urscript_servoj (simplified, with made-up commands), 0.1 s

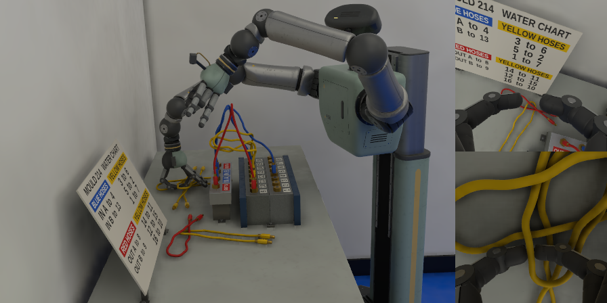R joints 105 20 -128 63 -62 32 -34, 661 -210 9, -3 10 -99, -98 18 5, 4, tips 0 -12 129, 23 101 131, 0 10 131, -23 100 131. L joints 140 42 -110 95 -68 6 -124, 678 225 401, 70 -10 -70, -4 -99 11, 17, tips 0 18 129, 23 -102 129, 0 -16 131, -23 -101 131. Torso joints 621. Base. Camera 913 1660 726, -22 -93 -30, -97 25 -5
right: servoj([1.8249, 0.3555, -2.2354, 1.1040, -1.0908, 0.5588, -0.5944])
right: rq_move(246)
right: set_thumb([0.000, -0.012, 0.129])
right: set_index([0.023, 0.101, 0.131])
right: set_middle([0.000, 0.010, 0.131])
right: set_ring([-0.023, 0.100, 0.131])
left: servoj([2.4396, 0.7284, -1.9198, 1.6577, -1.1901, 0.0966, -2.1641])
left: rq_move(221)
left: set_thumb([0.000, 0.018, 0.129])
left: set_index([0.023, -0.102, 0.129])
left: set_middle([0.000, -0.016, 0.131])
left: set_ring([-0.023, -0.101, 0.131])
set_torso([0.621])
set_base([0.000, 0.000, 0.0000])

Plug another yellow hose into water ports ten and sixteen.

right: rq_move(254)
right: set_thumb([0.000, -0.009, 0.129])
right: set_index([0.023, 0.103, 0.128])
right: set_middle([0.000, 0.005, 0.130])
right: set_ring([-0.023, 0.103, 0.128])
left: rq_move(220)
left: set_index([0.023, -0.103, 0.129])
left: set_ring([-0.023, -0.103, 0.129])
set_base([0.000, 0.000, 0.0001])
